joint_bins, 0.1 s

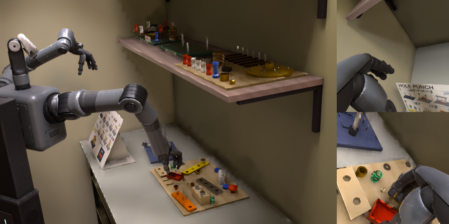R joints 60 100 -117 105 -25 -14 134, 454 -456 877, 1 1 -100, 99 -14 1, 47, tips 17 15 123, 26 78 125, 6 79 124, -13 40 66. L joints 81 58 -44 117 70 -102 69, 555 87 1316, 0 0 -100, -100 0 0, 96, tips 17 13 122, 29 -106 123, 6 -107 125, -18 -107 121. Torso joints 744. Base. Camera -1045 -1360 1779, 81 49 -33, 49 -87 -7

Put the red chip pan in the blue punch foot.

125 125 130 125 127 129 129 123 128 128 128 128 128 128 128 128 128 128 128 128 128 128 128 128 128 128 128 255 128 128 128 128 128 128 128 128 128 128 128 128 128 128 128 128
